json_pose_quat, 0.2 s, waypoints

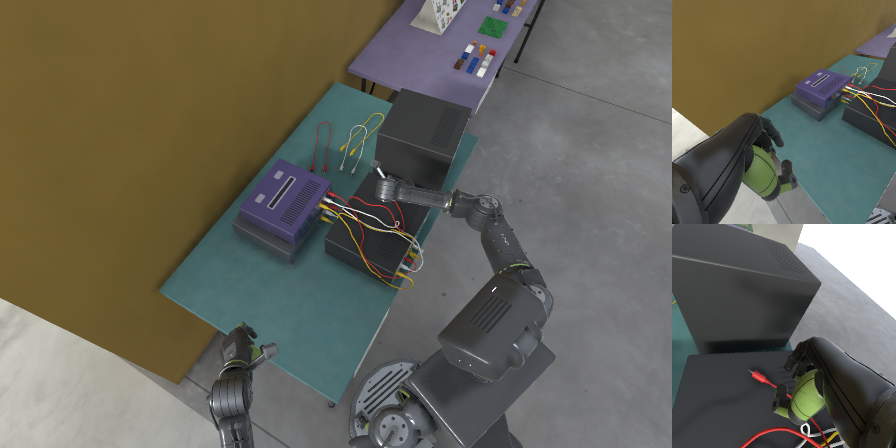R 595 -338 192, 28 -5 -96, -18 -98 0, 11, tips 17 29 106, 17 66 108, 6 44 74, -10 40 66, -21 39 59. L 377 336 418, 0 -42 -91, -100 0 0, 11, tips 18 -28 106, 18 -65 107, 6 -44 74, -10 -40 66, -21 -39 59. Base. Camera 69 343 1391, 40 -31 -86, -61 -79 0
{"right": {"position": [0.595, -0.338, 0.192], "rotation": [0.015, 0.986, -0.091, 0.142], "gripper": 0.011, "thumb": [0.017, 0.029, 0.106], "index": [0.017, 0.066, 0.108], "middle": [0.006, 0.044, 0.074], "ring": [-0.010, 0.040, 0.066], "little": [-0.021, 0.039, 0.059]}, "left": {"position": [0.377, 0.336, 0.418], "rotation": [0.153, 0.691, -0.689, 0.153], "gripper": 0.011, "thumb": [0.018, -0.028, 0.106], "index": [0.018, -0.065, 0.107], "middle": [0.006, -0.044, 0.074], "ring": [-0.010, -0.040, 0.066], "little": [-0.021, -0.039, 0.059]}, "base": [0.000, 0.000, 0.000]}

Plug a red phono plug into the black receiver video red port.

{"right": {"position": [0.603, -0.339, 0.158], "rotation": [0.020, 0.982, -0.127, 0.140]}, "left": {"gripper": 0.012, "thumb": [0.018, -0.027, 0.107]}}
